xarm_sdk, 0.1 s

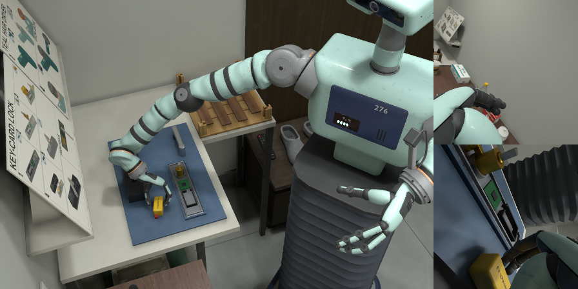R 314 -518 40, 39 27 -88, -58 82 0, 36, tips 13 13 105, 18 61 105, 3 61 105. L 482 94 619, 33 -87 -37, -89 -42 19, 81, tips 13 10 103, 18 -89 104, 3 -89 105. Base. Camera 965 190 1261, -57 -41 -72, -56 83 -3
right.set_servo_cartesian([313.8, -517.7, 39.6, 179.9, 28.3, -144.8])
right.set_gripper_position(378)
right.move_thumb(12.6, 12.7, 104.7)
right.move_index(17.6, 61.0, 105.1)
right.move_middle(3.1, 61.4, 105.4)
left.set_servo_cartesian([481.7, 93.8, 618.8, 153.0, -65.2, -40.1])
left.set_gripper_position(850)
left.move_thumb(12.7, 10.3, 103.3)
left.move_index(17.8, -89.0, 104.3)
left.move_middle(3.4, -89.5, 105.3)
base.move(0.0, 0.0, 0.0)

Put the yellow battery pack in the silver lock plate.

right.set_servo_cartesian([313.9, -517.7, 36.6, 180.0, 28.1, -144.8])
right.set_gripper_position(286)
right.move_thumb(12.6, 17.7, 104.7)
right.move_index(17.6, 57.0, 105.1)
right.move_middle(3.1, 56.4, 105.4)
left.set_servo_cartesian([481.6, 93.9, 618.9, 153.1, -65.2, -40.2])
base.move(-0.1, 0.0, 0.0)
